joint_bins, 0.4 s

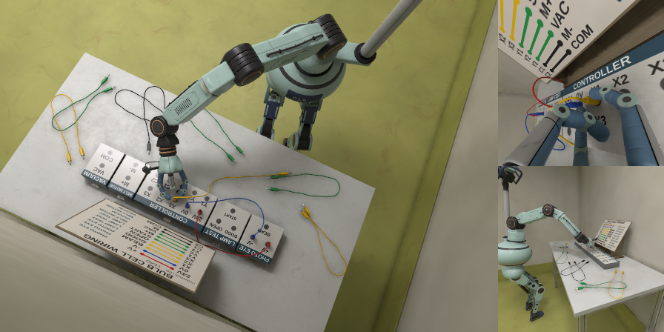R joints 53 62 67 86 60 55, 558 -458 93, 85 23 -48, -47 -11 -88, 33, tips 0 28 100, 19 12 146, -21 12 146. Torso joints 269. Base. Camera 881 -323 1531, -31 8 -95, -9 99 11

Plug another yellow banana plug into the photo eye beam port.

129 127 129 128 129 128 59 128 129 130 128 127 129 130 128 129 128 128 128 128
